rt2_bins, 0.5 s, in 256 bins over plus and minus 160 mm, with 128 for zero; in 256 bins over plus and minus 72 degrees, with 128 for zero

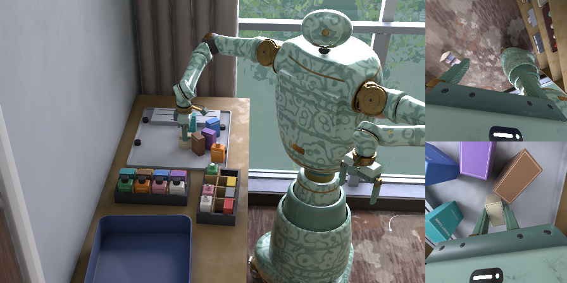R 362 -424 60, 0 0 -100, 71 70 0, 31. L 284 358 217, 0 0 -100, 0 -100 0, 110. Base. Camera 1517 1092 1352, -53 -62 -57, -76 65 0

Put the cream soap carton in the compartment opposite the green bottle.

0 128 128 171 128 128 128 190 128 128 128 128 128 128 0 128 128 128
